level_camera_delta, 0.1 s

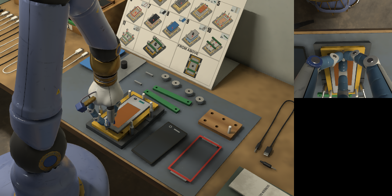R -95 810 843, -3 100 2, -36 -3 93, 2, tips 0 -8 146, 8 5 146, -9 5 146. Base. Camera 865, 1 65 76, 100 -2 0

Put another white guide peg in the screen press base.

R500506500500500500498t500511494i485491490m516493490 B500500500
